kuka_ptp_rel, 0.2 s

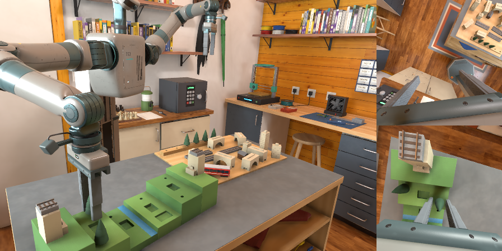R joints 99 89 -114 88 -89 75 -66, 425 -702 68, 0 0 -100, -90 43 0, 41. L joints -5 124 30 119 -50 92 -140, 388 400 435, 0 0 -100, 0 -100 0, 128. Torso joints 780. Base. Camera 835 -1153 470, -32 90 -29, 94 35 4

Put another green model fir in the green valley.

R: PTP_REL {A1 0.59, A2 0.31, A3 0.80, A4 0.47, A5 -0.23, A6 1.37, A7 0.21}
L: PTP_REL {A1 0.06, A2 -0.09, A3 -0.04, A4 0.02, A5 -0.04, A6 0.04, A7 -0.02}
